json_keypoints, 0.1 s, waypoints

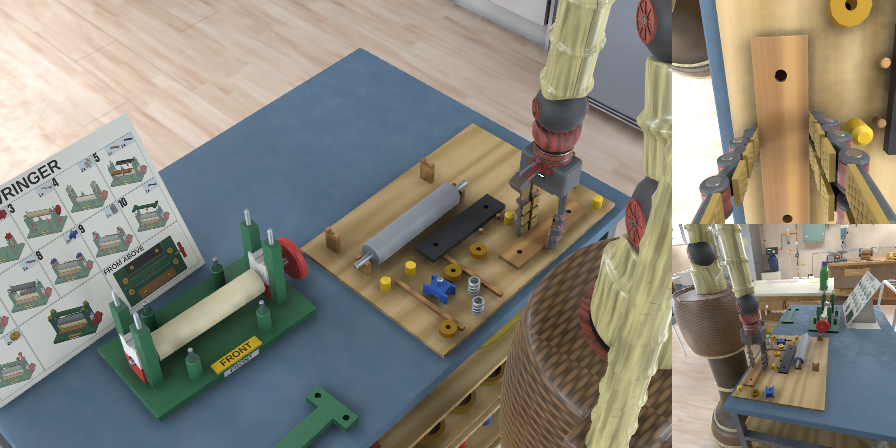R 367 -257 892, 0 0 -100, 100 -2 -1, 43. Base. Camera -245 782 2110, 52 -47 -71, -70 -71 -4
{"arm": {"points": [367.5, -257.3, 1012.4, 335.4, -256.3, 892.5, 398.3, -257.3, 892.2]}, "base": [0.0, 0.0, 0.000]}

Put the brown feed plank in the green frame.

{"arm": {"points": [368.3, -256.2, 1023.6, 340.7, -255.6, 903.7, 394.8, -256.2, 903.5]}, "base": [-0.1, -0.1, 0.000]}
